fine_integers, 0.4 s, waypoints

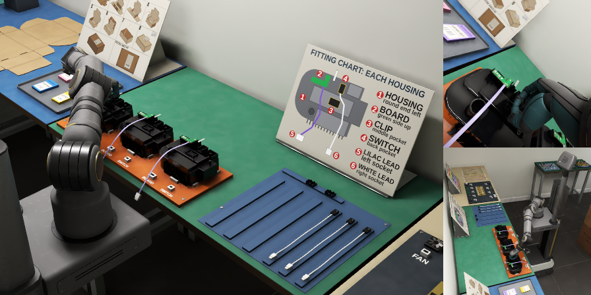R 470 479 78, 0 0 -100, 100 -1 0, 0, tips 14 33 90, 17 42 91, 6 36 58. Base. Camera -518 -1065 1079, 58 61 -55, 72 -69 -1
46986,47873,7771,-22328,-22082,-5,0,1448,3337,9049,1664,4210,9118,555,3638,5845,0,0,0

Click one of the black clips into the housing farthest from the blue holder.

46902,47843,6261,-22328,-22080,-5,0,1544,3791,8858,1718,3794,8928,555,3687,5731,15,10,-1
